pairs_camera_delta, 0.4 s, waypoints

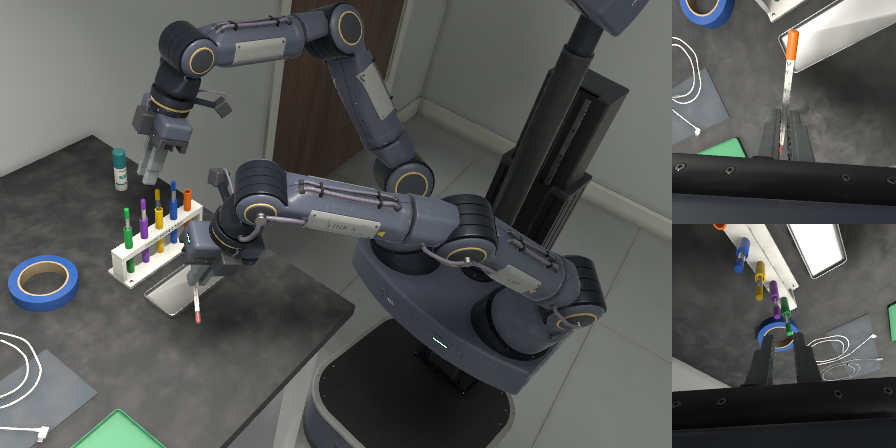R -315 -86 1045, -41 81 43, 50 59 -63, 18. L -215 82 972, -51 56 65, 81 5 59, 7. Camera 907, 17 -73 -67

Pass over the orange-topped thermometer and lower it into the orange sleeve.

R: position x=+79 y=-74 z=-58 rotation rx=-15.8 ry=+13.7 rz=-15.7 grip=+10 | L: position x=+40 y=-89 z=+12 rotation rx=+21.9 ry=-4.3 rz=-5.7 grip=-7
